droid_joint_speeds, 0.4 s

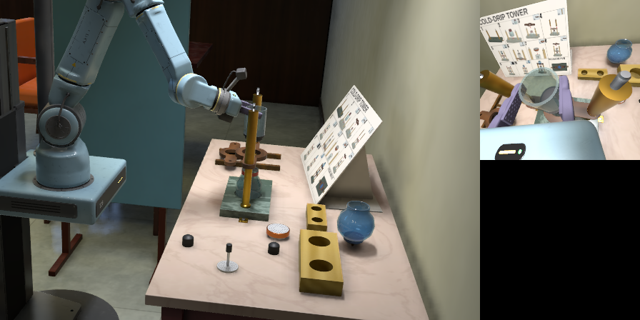R joints -11 16 -22 131 128 53 13, 589 0 263, 92 25 -31, 26 -96 0, 56. Torso joints 417. Camera 671 -1547 702, -7 94 -35, 99 10 7

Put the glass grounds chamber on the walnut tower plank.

[0.01, 0.09, 0.00, 0.04, 0.03, 0.14, -0.11, 0.36, 0.000]
